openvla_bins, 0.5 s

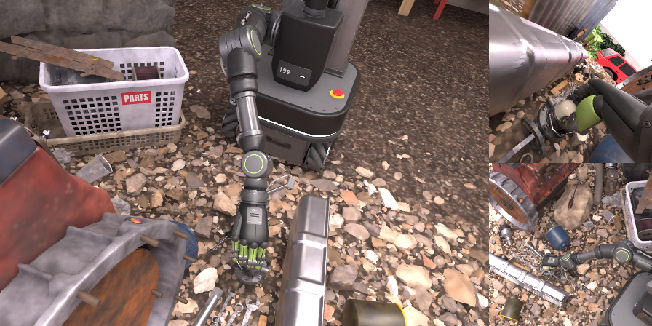R 22 218 833, -14 82 55, 1 56 -83, 35, tips 16 26 113, 25 77 114, 6 77 115, -11 72 112, -28 74 99. Camera 826, 13 -71 -69

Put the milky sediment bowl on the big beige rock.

130 107 108 128 128 128 61 128 123 130 128 130 128 128 127 128 128 128 128 128 127 128
